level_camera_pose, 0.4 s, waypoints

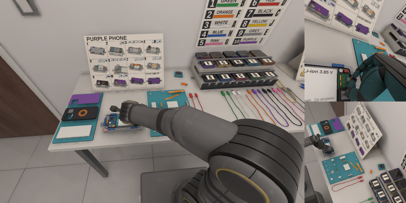R -63 516 366, -21 97 8, 51 4 86, 4, tips 15 26 90, 15 49 92, 5 37 58. Base. Head -5 48. Camera 556, 0 74 67, 100 0 0
R484629342479597508551504586004t500500500i500500500m500500500 B500500500 E500500

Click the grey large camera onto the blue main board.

R459630335477597499509503600000t500502499i500497499 E499500
